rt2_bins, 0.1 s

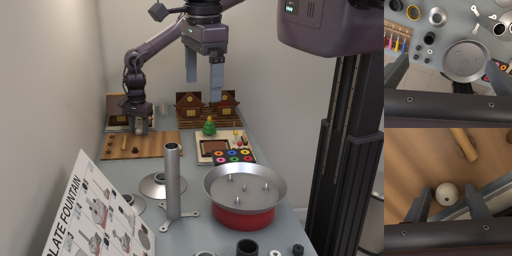R 465 -489 25, 0 0 -100, 70 -72 0, 48. L 474 169 427, 0 0 -100, 0 -100 0, 110. Base. Camera 741 804 665, -32 -84 -43, -93 36 0

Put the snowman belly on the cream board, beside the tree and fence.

0 128 128 127 128 128 128 194 128 128 128 128 128 128 0 128 128 128
